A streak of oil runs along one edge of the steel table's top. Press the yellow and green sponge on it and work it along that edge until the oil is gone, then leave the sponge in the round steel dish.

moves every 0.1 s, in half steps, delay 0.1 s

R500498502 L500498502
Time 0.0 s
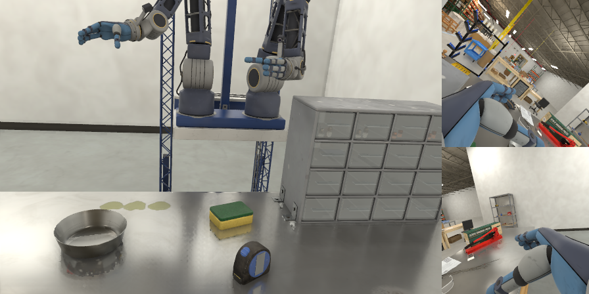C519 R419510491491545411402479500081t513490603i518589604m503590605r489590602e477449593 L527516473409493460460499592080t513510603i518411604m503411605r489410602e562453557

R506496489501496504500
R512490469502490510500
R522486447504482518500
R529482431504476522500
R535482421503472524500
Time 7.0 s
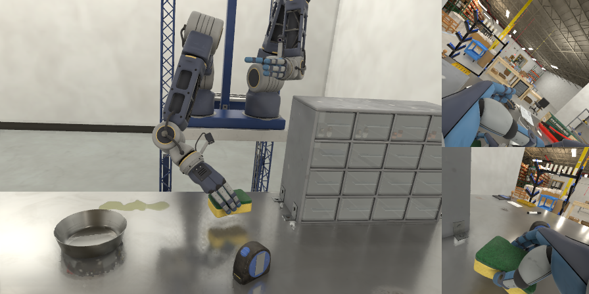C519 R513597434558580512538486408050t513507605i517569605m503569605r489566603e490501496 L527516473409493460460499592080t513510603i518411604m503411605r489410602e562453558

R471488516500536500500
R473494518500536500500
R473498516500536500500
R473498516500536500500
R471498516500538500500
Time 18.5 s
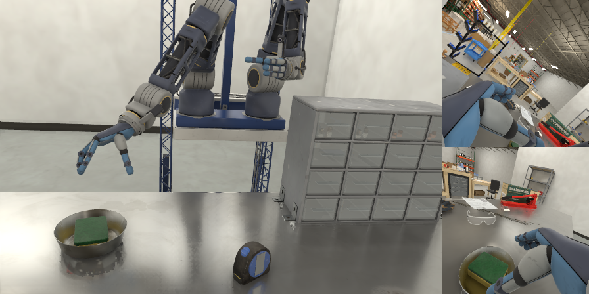C519 R444575419510581442408486464081t512490603i518588604m503589605r489590602e496486505 L527516473409493460460499591080t513510603i518411604m503411605r489410602e562454558

hold
hold
hold
hold
hold
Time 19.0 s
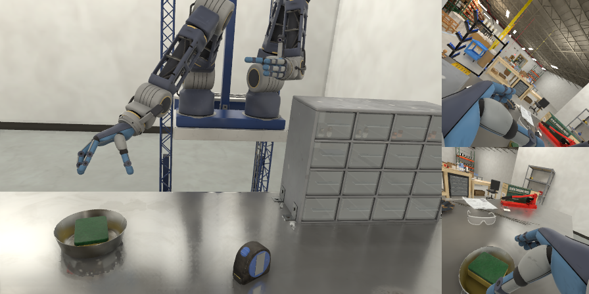C519 R444575419510581442408486464081t512490603i518588604m503589605r489590602e496486505 L527516473409493460460499591080t513510603i518411604m503411605r489410602e562454558

hold
hold
hold
hold
hold
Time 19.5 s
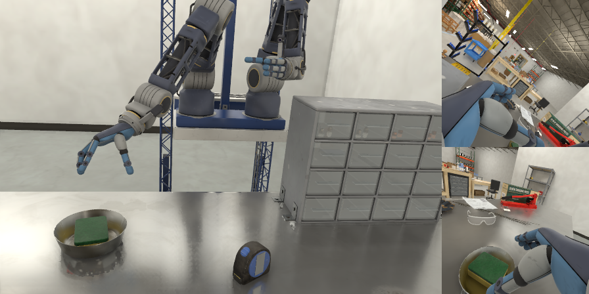C519 R444575419510581442408486464081t512490603i518588604m503589605r489590602e496486505 L527516473409493460460499591080t513510603i518411604m503411605r489410602e562454558

done
